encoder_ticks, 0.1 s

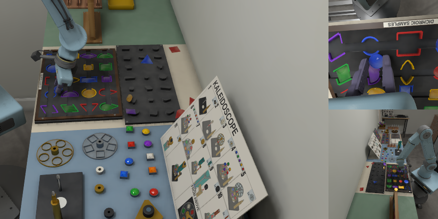R joints 30 24 1 136 -11 47 -16, 306 -136 841, -29 19 -94, 46 89 4, 28. Torso joints 443. Base. Camera -188 -1061 1672, 56 48 -68, 71 -70 8
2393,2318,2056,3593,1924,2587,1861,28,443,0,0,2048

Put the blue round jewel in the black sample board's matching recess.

2393,2318,2031,3625,1943,2582,1913,23,443,0,0,2048
